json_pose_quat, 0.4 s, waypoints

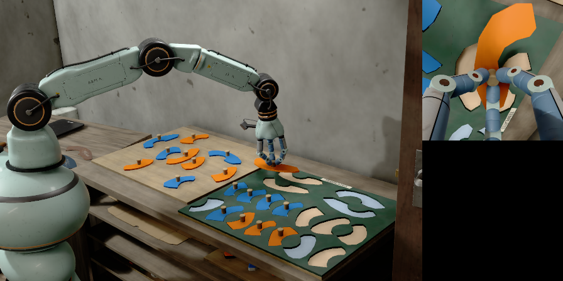R 604 -357 83, 11 -1 -99, 96 -25 11, 11, tips 0 -13 147, 12 6 147, -12 8 147. Base. Camera -696 -1478 817, 63 69 -36, 72 -69 -6
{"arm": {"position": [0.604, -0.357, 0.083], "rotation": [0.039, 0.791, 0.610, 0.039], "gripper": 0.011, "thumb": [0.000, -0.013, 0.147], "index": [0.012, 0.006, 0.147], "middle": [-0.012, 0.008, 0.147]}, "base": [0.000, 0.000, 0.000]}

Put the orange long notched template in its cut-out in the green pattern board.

{"arm": {"position": [0.578, -0.416, 0.064], "rotation": [0.040, 0.791, 0.610, 0.037], "gripper": 0.000, "thumb": [0.000, -0.005, 0.143], "index": [0.002, 0.001, 0.141], "middle": [-0.001, 0.001, 0.141]}}
